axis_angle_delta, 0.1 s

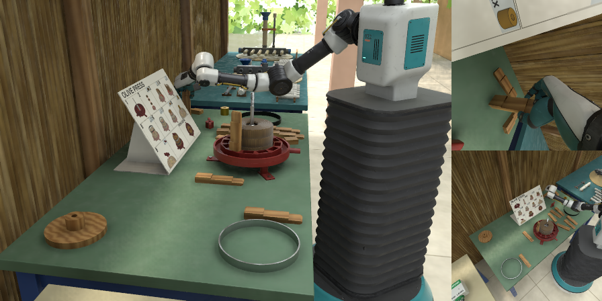R 495 -654 120, -34 -51 -79, 83 -55 0, 17, tips 15 24 124, 15 69 125, 7 44 67, -10 41 60, -21 40 55. Base. Camera 1130 1038 560, -41 -84 -36, -90 44 0

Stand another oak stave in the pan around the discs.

position: 0.0 0.1 0.8; gripper: 0.2; thumb: 0.0 1.0 -0.2; index: 0.2 -1.0 -0.2; middle: 0.0 0.0 0.1; ring: 0.0 0.0 0.1; little: 0.0 0.0 0.1
